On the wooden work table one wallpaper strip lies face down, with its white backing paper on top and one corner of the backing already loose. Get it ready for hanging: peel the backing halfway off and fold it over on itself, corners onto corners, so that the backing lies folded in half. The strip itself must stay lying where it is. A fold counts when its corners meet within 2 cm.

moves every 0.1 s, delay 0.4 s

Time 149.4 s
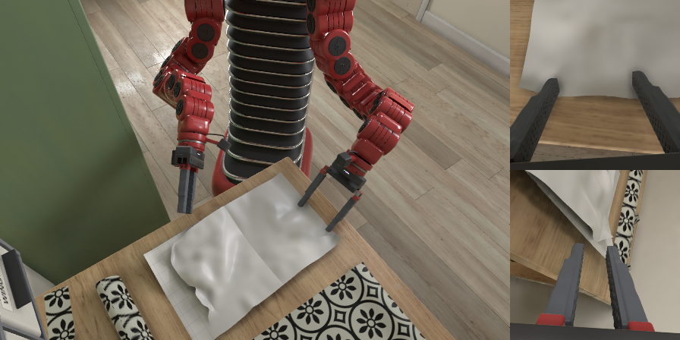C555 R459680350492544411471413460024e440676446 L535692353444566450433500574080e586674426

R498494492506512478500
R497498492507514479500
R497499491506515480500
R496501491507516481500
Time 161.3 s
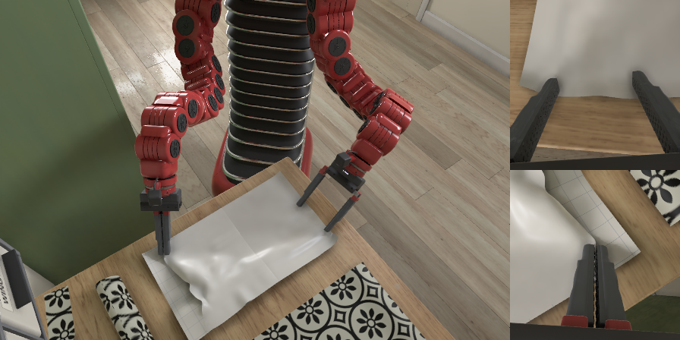C555 R449689330498577436400497499001e465661414 L534692353443566450434500575080e586675426

R518469507501495502500e518474499 Le498501500
R516470508501495503500e518474500
R514474507501495503500e516476503
R513478507500496502500e514477504
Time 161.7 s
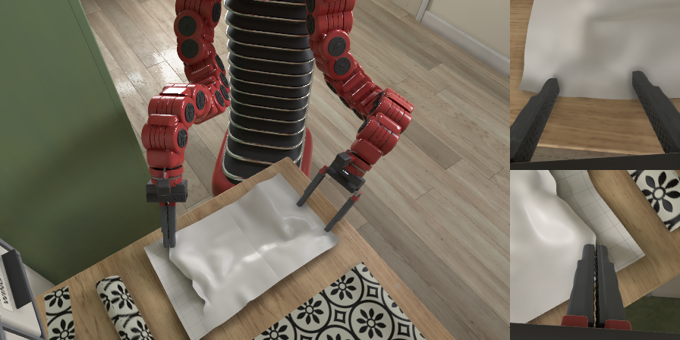C555 R453682332498576435400494496001e469658414 L534692353444566450433500575080e586674426

R509486505500497501500e509485503
hold
hold
L504509501
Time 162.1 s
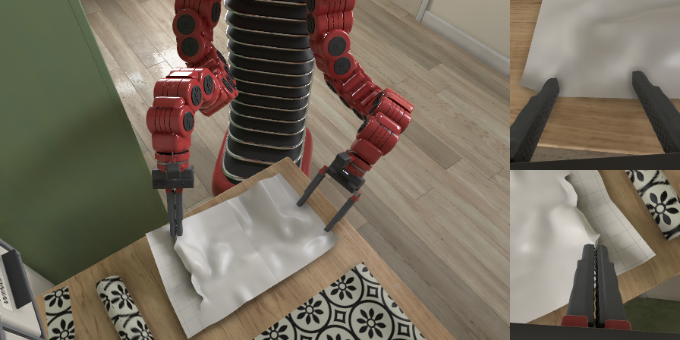C555 R458672334499577436401491491001e476648415 L534692353444566450433500575080e586674426

R501500500
hold
hold
hold
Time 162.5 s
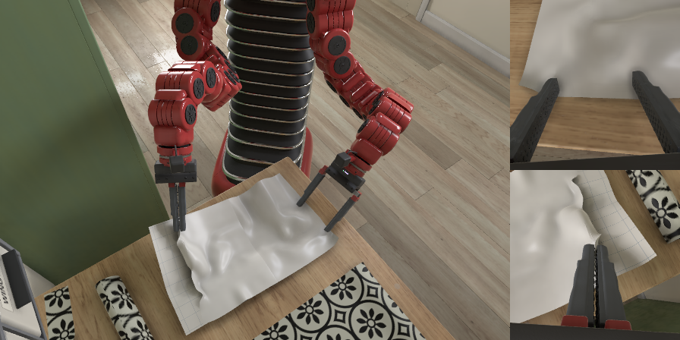C555 R459671335500576436401491489001e477646416 L534692353444566450433500574080e586674426

R502499500
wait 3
L503509500
hold
hold
R497508497500501499500
R492517494500503498500
R487526492500505498500
R484531490500506497500
R482534490499506497500
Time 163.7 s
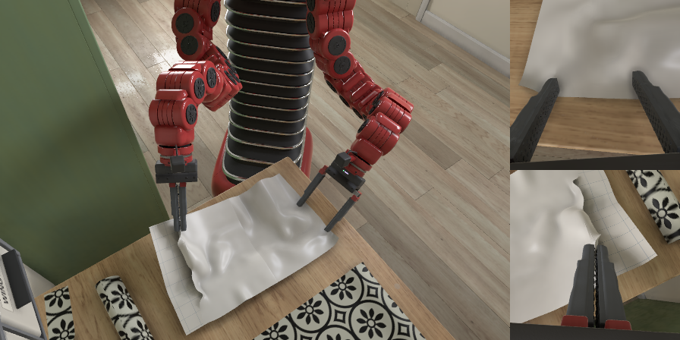C555 R460670335500576436401491489001e477646416 L534692353444566450433500574080e586674426

R481535490499506497500
R484531492499504497500 L503506500
R487525495 L504501501
R491515497 L505494502
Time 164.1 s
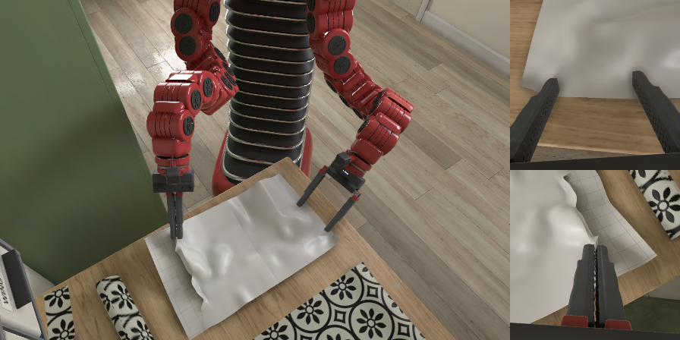C555 R456678333499577436400493493001e474650415 L534692353444566450433500574080e586674426

L506485503
L506474505
L506464507e515476492
R499499502 L508461509e522468495
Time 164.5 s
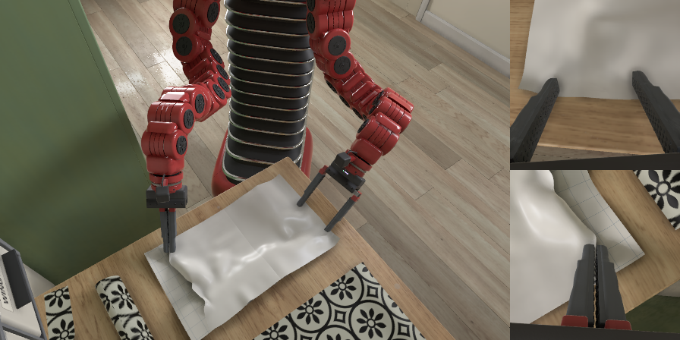C555 R451689330498577436400496498001e468657416 L535692353445567450433500574080e586674426

L509462509e526463498
L508467508e522467500
L506476507e516476500
R499500501500501500500 L503485505e508486501
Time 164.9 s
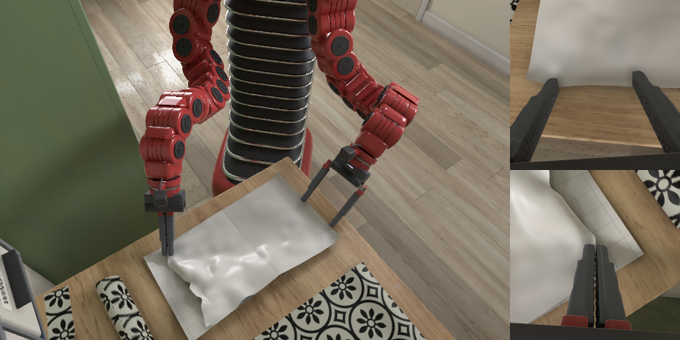C555 R450690329498577436400496499001e468657416 L537686354446568450433500574080e588670424

Le504493500
hold
R500499501
hold
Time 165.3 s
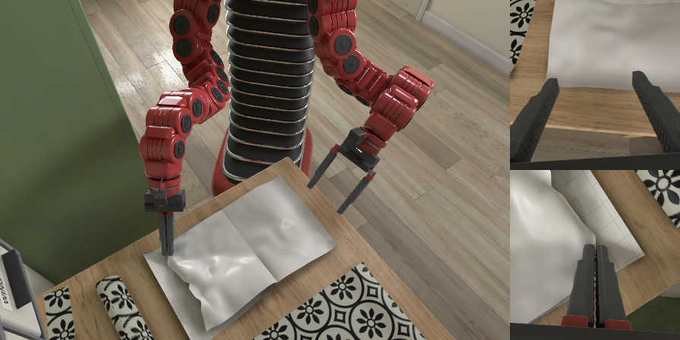C555 R450690330498577436400496499001e468658416 L539674357446568450433500574080e596658424

hold
hold
R499499501
R498499502
hold
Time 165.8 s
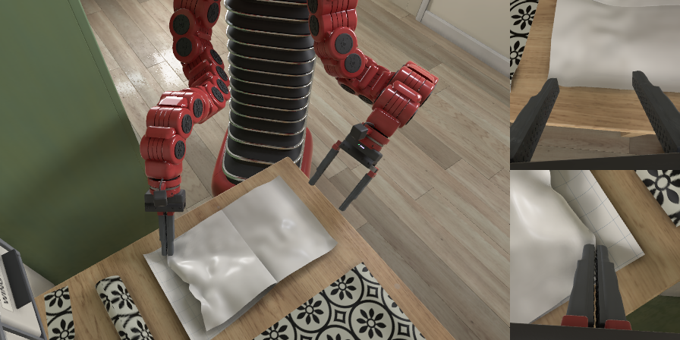C555 R450690330497577436400496500001e468657416 L540673357446568451433500574080e596657424

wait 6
L488501496501499499500
L478504491502498498500
L473505489502498498500
L476505489502498498500
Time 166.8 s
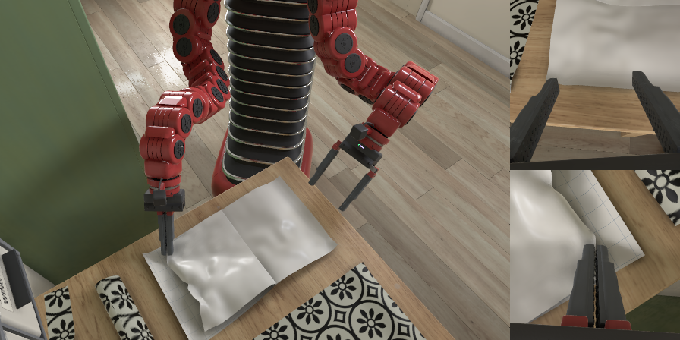C555 R450690330497577436400496500001e468658416 L540673357446568451433500574080e596657424

L479504491501498498500
L481504492501498498500e473511482
L481503493501498498500e467516479
L477504490502498498500e458518476
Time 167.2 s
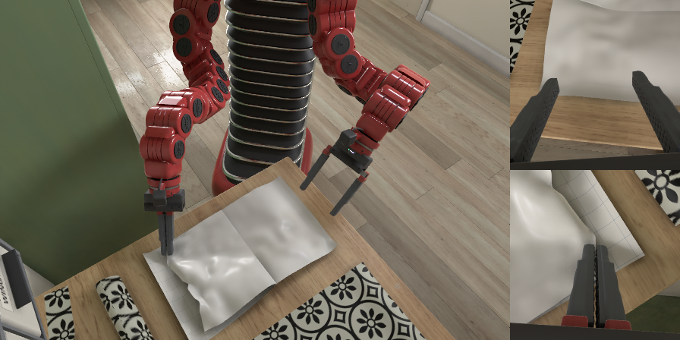C555 R450690330497577436400496500001e468658416 L534675354447570451432499573080e592657421

L467505485503497497500e446513473
L458509481504496496500e436509472
L451510479504495495500e431505474
L453515479504495496500e439504480
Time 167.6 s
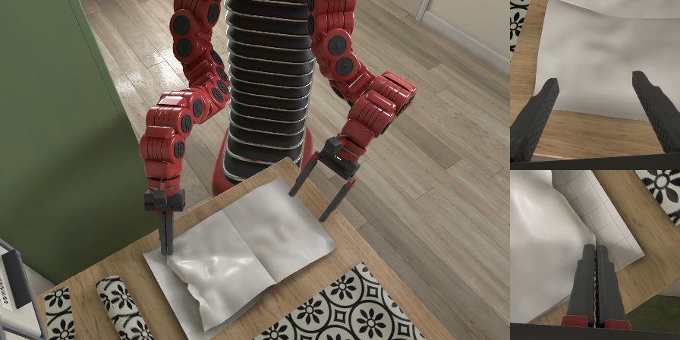C555 R450690330497577436400496499001e468658416 L528677351450571451430500572080e585659416

L463523483e454509489
L475530487502498497500e471514499
L486532491e484517504
R500497501 L492527494499499499500e492516506
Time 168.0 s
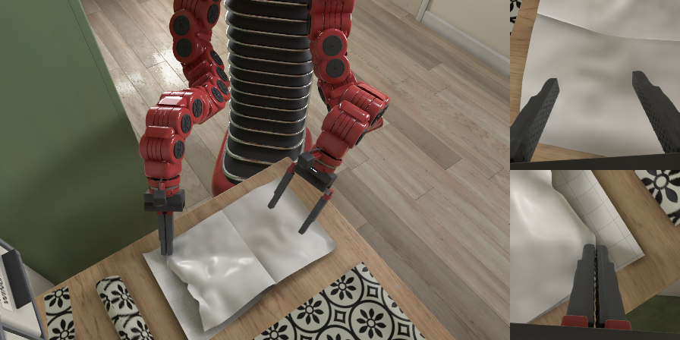C555 R450690330497577436400496500001e468658416 L512680343455576453427500568080e561663405

R500494501 L497522497
R501492501 L499516499
R501490502 L500512500
R501491502 L501512501
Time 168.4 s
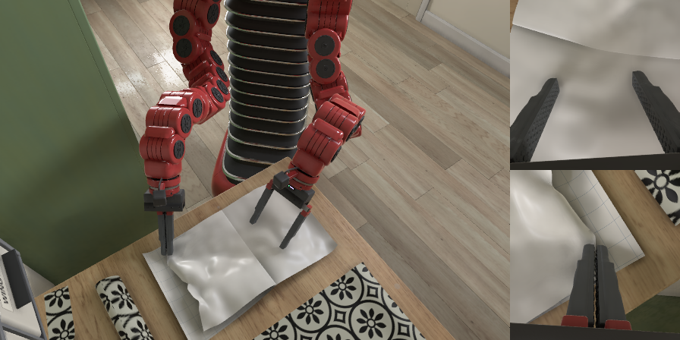C555 R450690330497577436400496499001e468658416 L506690339457578454426500567080e554667405

R501494501
hold
R500499499
hold
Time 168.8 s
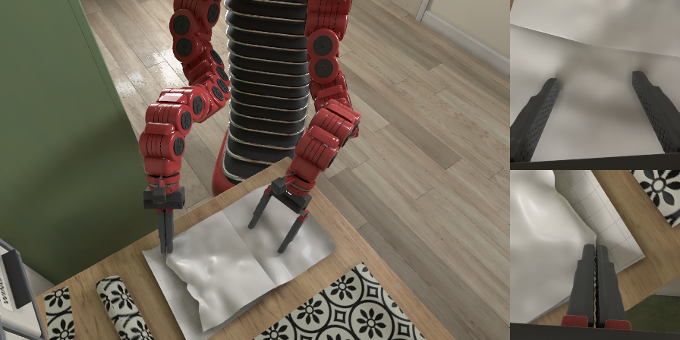C555 R450687330497577436400496500001e468656416 L505692339457576452426500567080e554669406

hold
hold
hold
hold
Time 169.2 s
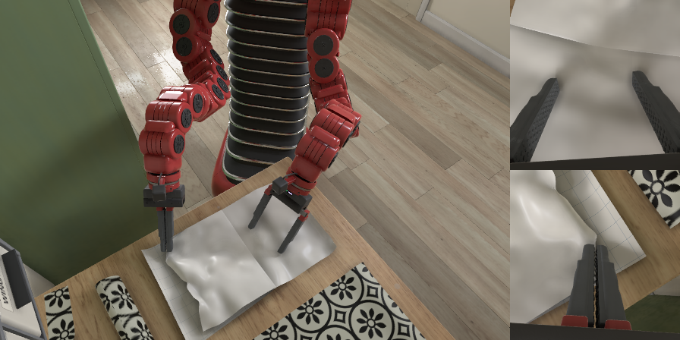C555 R450687330497577436400496500001e468656415 L505692339456576451426500567080e554670407

R500500499 L500512501
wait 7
R499499499
R497497498
R495496497
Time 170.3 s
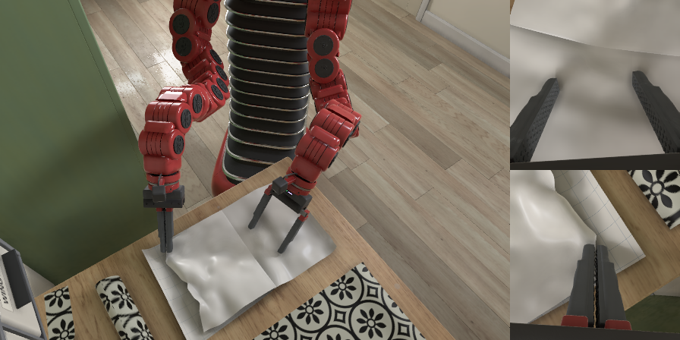C555 R450687330497577436400496500001e468656415 L505692339456576451426500567080e554670407

R494496496
R493497496500501500500
R493498496
R492498496
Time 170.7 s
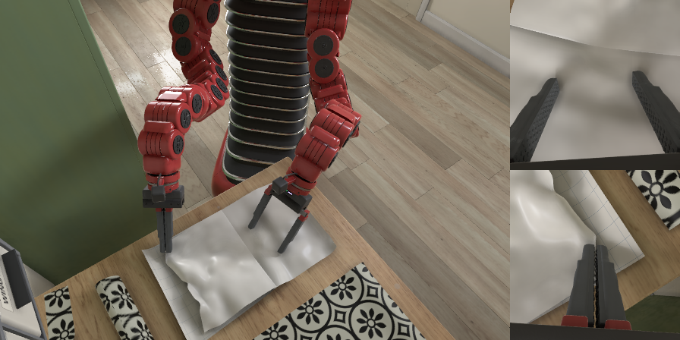C555 R449686330497577436400496499001e467655415 L505692339456576451426500567080e554670407

R491498496500502501500
R490498496
R500499501499501501500 L500500500500500500500
hold
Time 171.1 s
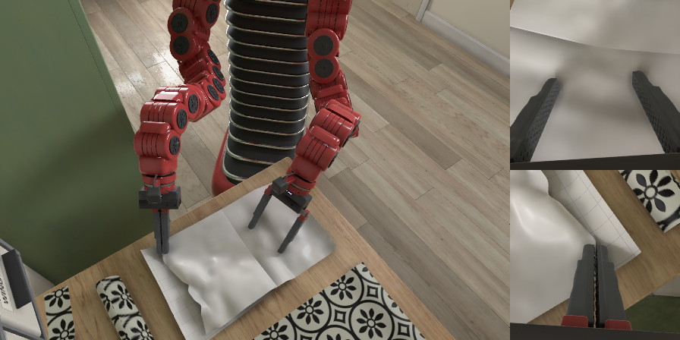C555 R448686329498577436400497500001e465655414 L505692339457576451425500567080e554670407

hold
R501498501500500500500
hold
hold
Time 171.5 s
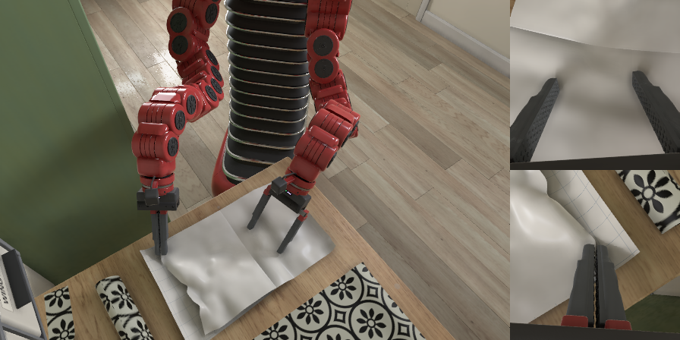C555 R448686328497577436400497501001e465655414 L505692339456575450425500566080e554670407

hold
hold
hold
hold
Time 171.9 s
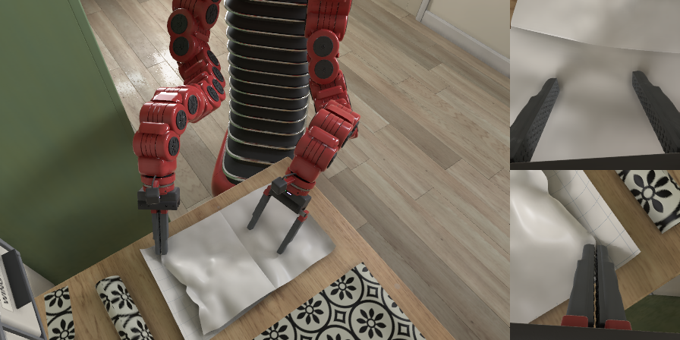C555 R448686328497577436400497501001e466655414 L505692339456575451425500566080e554670407

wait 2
R501498501499500501500 L502501502
R503498501 L503501503
R505499501500499501500 L505501504500499500500
R507499501 L507501505
R507499501500498500500 L508501505501498499500
R507499501 L508501505501498499500
R506499501 L506501504
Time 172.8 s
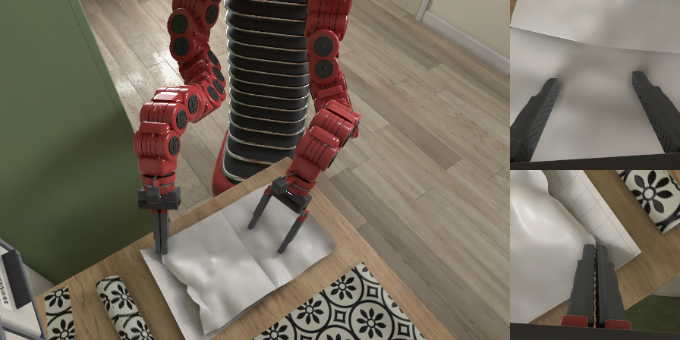C555 R448685328497577436400496500001e466655414 L505692339456575451425500566080e554670407

R505499501500499500500 L505501503
R504500502 L503502503
R504501503 L502504502
R504502503 L501505501
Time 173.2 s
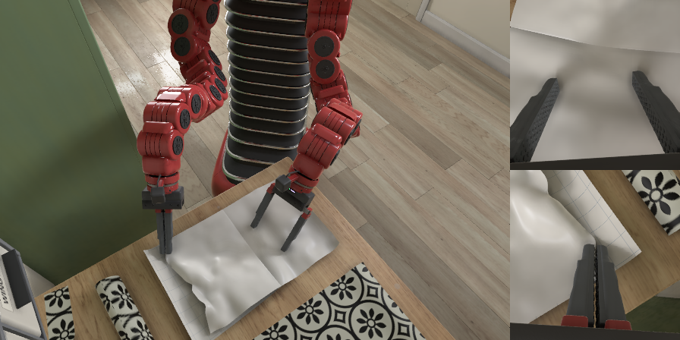C555 R451685329498577436400496498001e468655414 L508692340458575450424500565080e555671409

R504502503 L501507501
R503502502
L501507501501499499500
hold
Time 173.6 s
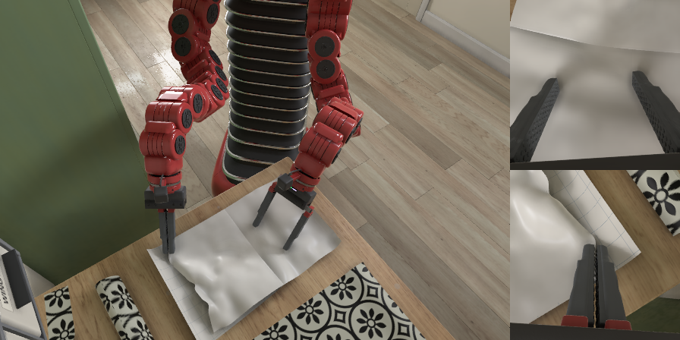C555 R452686329499577436400496498001e468655415 L508692341458575450424500564080e556671409

hold
hold
hold
hold
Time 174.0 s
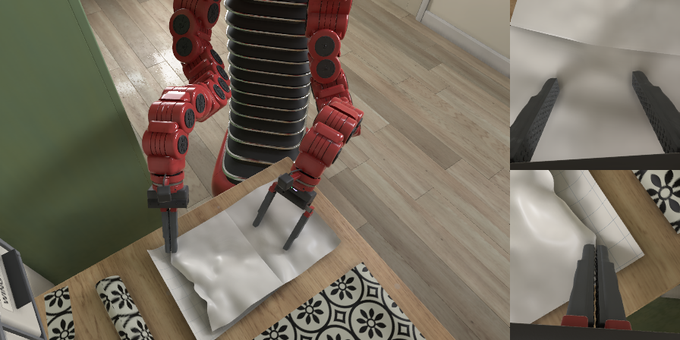C555 R453686330498577436400496498001e469655415 L508692341457575449424500564080e556671409

R500499501
hold
hold
hold
R500499501500500500518
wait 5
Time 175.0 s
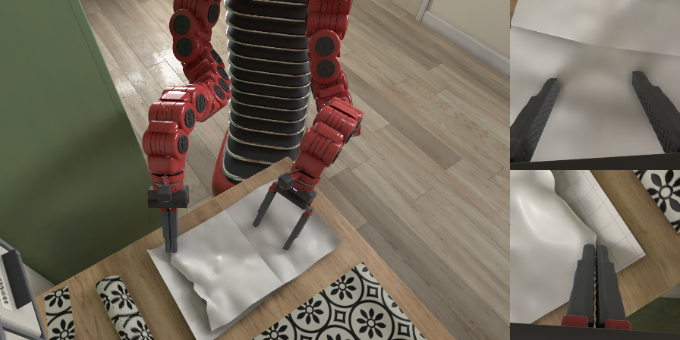C555 R453686330499577436400496498001e470656415 L508692341457575449423500564080e556672409

hold
hold
hold
hold
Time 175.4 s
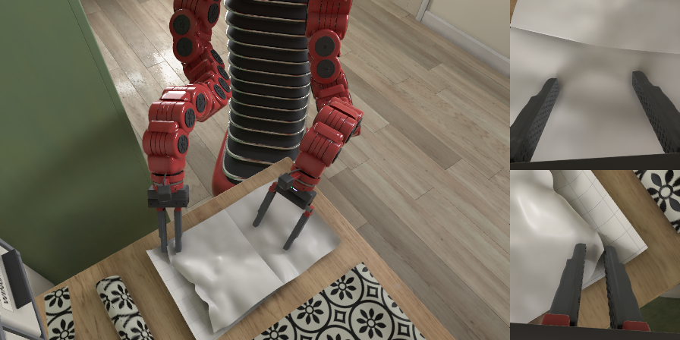C555 R453686330499577436400496498019e470656415 L508692341457575449423500564080e556672409

hold
hold
hold
hold
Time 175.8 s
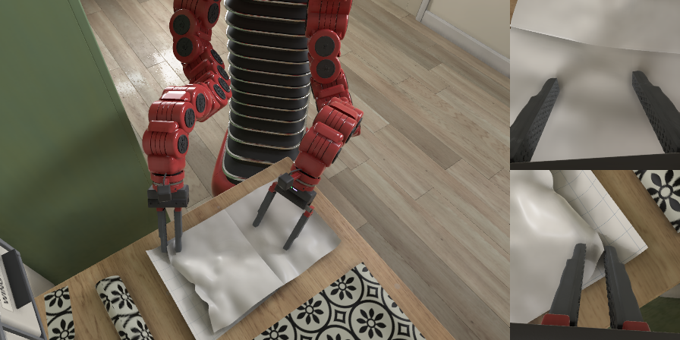C555 R453686330499577436400496498019e470655415 L508692341457575449423500564080e556672409

hold
hold
hold
hold
hold
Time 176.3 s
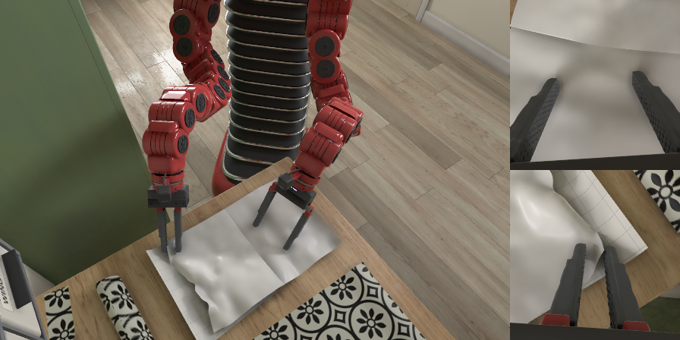C555 R453686330499577436400496498019e470655415 L508692341457575449423500564080e556672409

hold
hold
hold
hold
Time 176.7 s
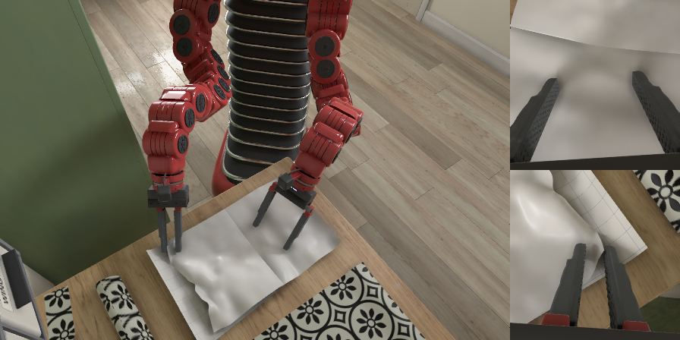C555 R453686330499577436400496498019e470655415 L508692341457575449423500564080e556672409

hold
hold
hold
hold
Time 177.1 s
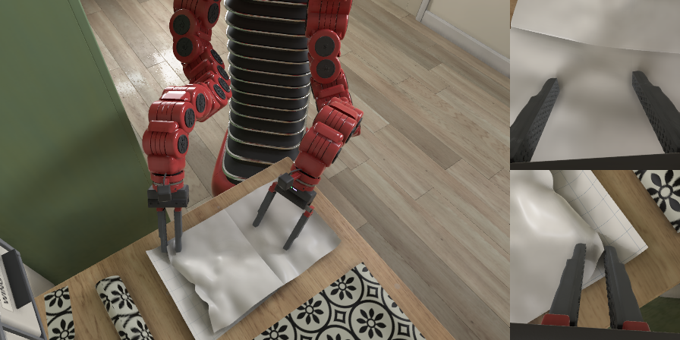C555 R453686330499577436400496498019e470655415 L508692341457575449423500564080e556672409

hold
hold
hold
hold
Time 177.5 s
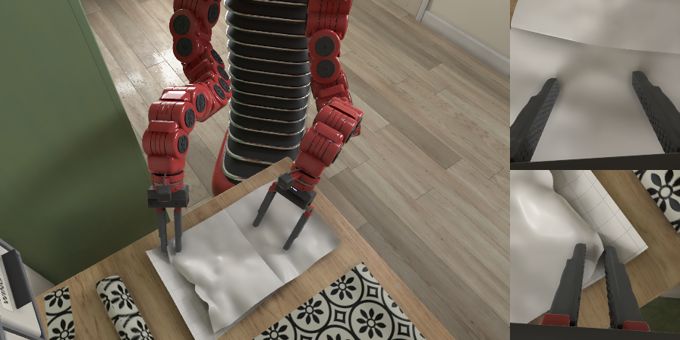C555 R453686330499577436400496498019e470655415 L508692341457575449423500564080e556672409

hold
hold
hold
hold
